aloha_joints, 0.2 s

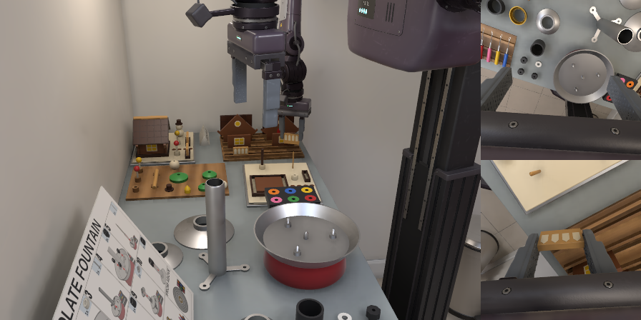R joints 17 101 -98 122 -11 -20 43, 98 -412 93, -2 2 -100, 75 -66 -3, 49. L joints 130 34 -123 106 -73 29 156, 473 170 427, 0 0 -100, 0 -100 0, 110. Torso joints 866. Base. Camera 741 804 665, -32 -84 -43, -93 36 0
[2.277, 0.601, -2.155, 1.843, -1.277, 0.505, 2.717, 1.00, 0.301, 1.767, -1.713, 2.125, -0.192, -0.341, 0.759, 0.44, 0.866, 0.000, 0.000, 0.000]

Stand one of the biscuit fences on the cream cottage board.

[2.277, 0.600, -2.154, 1.842, -1.277, 0.506, 2.718, 1.00, 0.334, 1.768, -1.704, 2.230, -0.246, -0.394, 1.221, 0.42, 0.866, 0.000, 0.000, 0.000]
